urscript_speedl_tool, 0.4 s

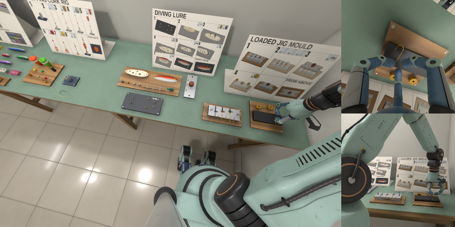R 579 577 203, 0 100 0, -95 0 30, 17, tips 0 -16 133, 14 8 133, -14 8 133. Base. Camera 624, 0 93 36, 100 0 0

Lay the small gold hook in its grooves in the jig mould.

speedl(in_tool([0.001, 0.000, 0.011, 0.00, 0.00, -0.01]), a=5)
rq_move(224)
set_thumb([0.000, 0.000, 0.000])
set_index([0.000, 0.000, 0.000])
set_middle([0.000, 0.000, 0.000])
set_base([0.000, 0.000, 0.000])
